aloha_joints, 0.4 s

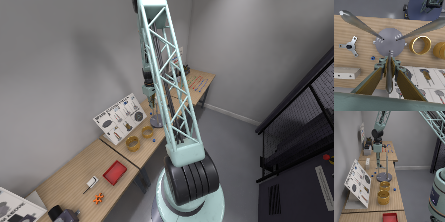R joints 40 44 112 0 24 -37, 579 -461 190, 0 0 -100, 6 100 0, 11. Torso joints 275. Camera 25 141 908, 39 -60 -70, -84 -54 0
[0.699, 0.767, 1.954, 0.004, 0.418, -0.640, 0.06, 0.275]

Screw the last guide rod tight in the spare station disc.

[0.697, 0.766, 1.957, -0.011, 0.416, 0.052, 0.00, 0.275]
